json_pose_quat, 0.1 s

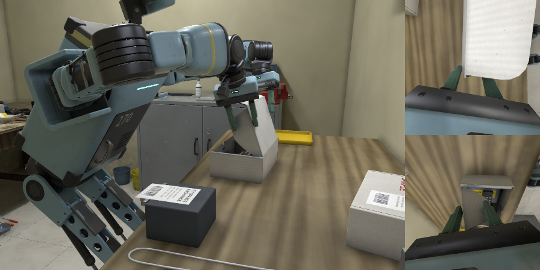R 511 -116 168, 22 29 -93, -97 -3 -24, 48. L 543 111 169, 11 -36 -93, -92 31 -23, 48. Base. Camera 617 -1002 353, -24 94 -24, 97 25 0
{"right": {"position": [0.511, -0.116, 0.168], "rotation": [0.182, -0.719, 0.671, 0.018], "gripper": 0.048}, "left": {"position": [0.543, 0.111, 0.169], "rotation": [0.056, 0.560, -0.806, 0.183], "gripper": 0.048}, "base": [0.000, 0.000, 0.000]}

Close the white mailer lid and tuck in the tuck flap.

{"right": {"position": [0.494, -0.114, 0.149], "rotation": [0.221, -0.723, 0.654, -0.031], "gripper": 0.042}, "left": {"position": [0.528, 0.115, 0.150], "rotation": [0.009, 0.546, -0.806, 0.228], "gripper": 0.042}}
